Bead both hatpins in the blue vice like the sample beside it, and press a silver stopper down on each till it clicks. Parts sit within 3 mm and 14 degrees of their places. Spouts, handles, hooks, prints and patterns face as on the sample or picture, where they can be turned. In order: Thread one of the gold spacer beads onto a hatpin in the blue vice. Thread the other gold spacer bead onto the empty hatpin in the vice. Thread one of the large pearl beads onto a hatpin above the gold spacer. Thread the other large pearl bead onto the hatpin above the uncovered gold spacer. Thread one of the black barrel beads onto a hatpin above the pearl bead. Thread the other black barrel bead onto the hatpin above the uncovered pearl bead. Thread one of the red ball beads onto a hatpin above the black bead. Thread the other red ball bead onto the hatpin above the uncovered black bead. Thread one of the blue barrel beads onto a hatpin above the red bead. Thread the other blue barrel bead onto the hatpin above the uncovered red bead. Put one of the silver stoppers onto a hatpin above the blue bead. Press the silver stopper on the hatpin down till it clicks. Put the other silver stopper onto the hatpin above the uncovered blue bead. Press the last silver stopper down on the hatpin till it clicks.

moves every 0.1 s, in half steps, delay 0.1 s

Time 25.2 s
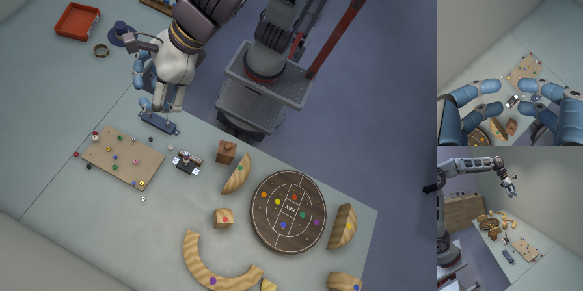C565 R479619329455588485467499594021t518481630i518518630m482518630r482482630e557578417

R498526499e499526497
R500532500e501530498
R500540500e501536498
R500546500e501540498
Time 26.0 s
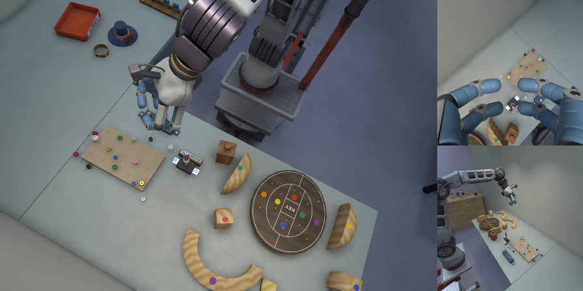C565 R479636328455588485467499594021t518481630i518518630m482518630r482482630e557592417

R500540500e500538500
R501542503e500538500
R501540503e500540500
R500540500e501542498
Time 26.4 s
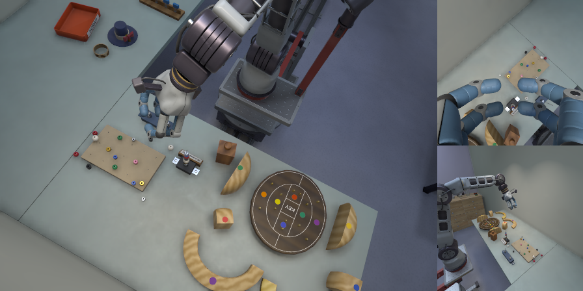C565 R479646328455588485467499594021t518481630i518518630m482518630r482482630e558602417

R500542500e501542498
R500544500e500542500
R502542501e500542500
R500544500e500542500
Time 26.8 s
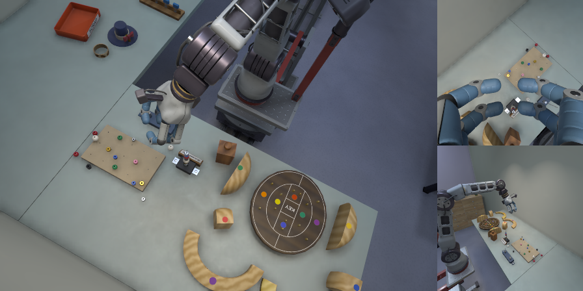C565 R479655328455588484467499594021t518481630i518518630m482518630r482482630e558609417

R499542502e500542500
R499544502e500542500
R502540501e500542500
R502538501e499542497
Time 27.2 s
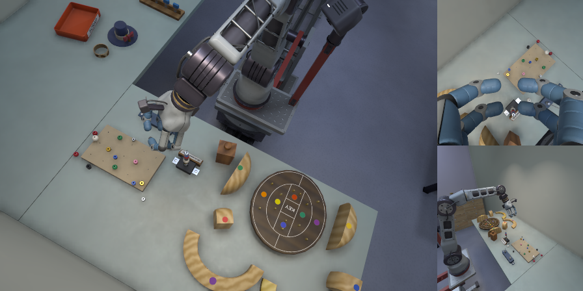C565 R479664329455588485467499594021t518481630i518518630m482518630r482482630e558619417

R500540500e500542500
R500542500e498542499
R500542500e500542500
R500542500e500542500
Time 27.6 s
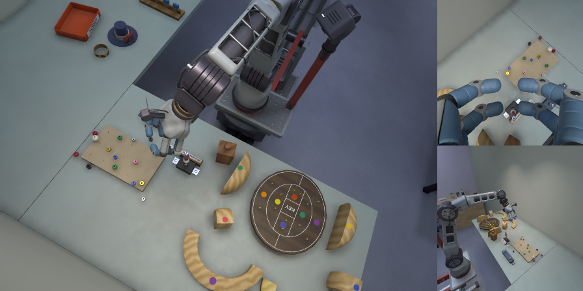C565 R479673329455588485467499594021t518481630i518518630m482518630r482482630e558628417

R500540500e500542500
R502538501e500542500
R502540501e500542500
R500540500e500544500
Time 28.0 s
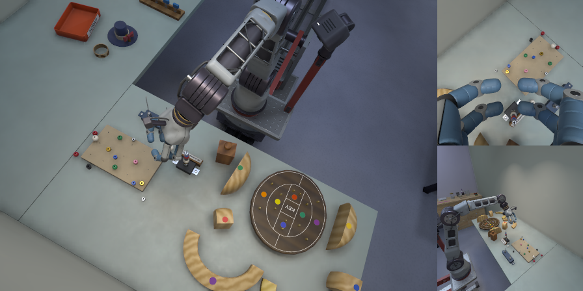C565 R479682329455588485467499594021t518481630i518518630m482518630r482482630e558637417

R499542502e498544499
R499540502e498544499
R500540500e498544499
R500542500e499544497
